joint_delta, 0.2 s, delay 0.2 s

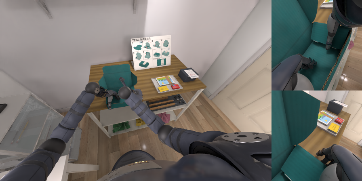R joints 22 -1 -33 96 -29 -109 107, 538 -113 849, 33 12 -94, 20 -98 -5, 76, tips 15 -10 124, 21 103 125, 4 60 126, -12 57 122, -28 65 109. L joints 35 18 -39 94 44 -84 11, 509 46 852, -29 -5 -96, -79 58 21, 96, tips 15 9 123, 21 -104 125, 4 -101 126, -12 -106 122, -28 -105 102. Torso joints 717. Base. Head -14 50. Camera 120 -18 1424, 63 -16 -76, -24 -97 0

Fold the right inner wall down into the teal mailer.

R504497505494498499503445t501543502i499480503m501490495r500520500l500514500 L504493494469505492494499t499498500i500498500m496482498r500500500l500500500 T499 B500500500
